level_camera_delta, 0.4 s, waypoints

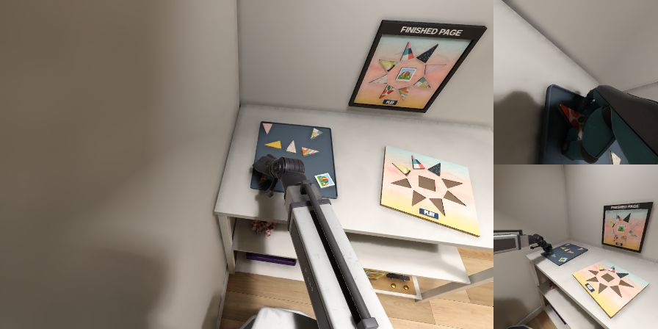R 80 768 550, 21 95 24, -72 -1 69, 13, tips 17 25 104, 17 72 105, 6 35 85, -9 31 77, -18 32 69. Base. Camera 770, 0 78 62, 100 0 0

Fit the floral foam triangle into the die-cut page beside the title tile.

R501492500500500500487t500503499i500497500m500497494r500498494l502498493 B500500500
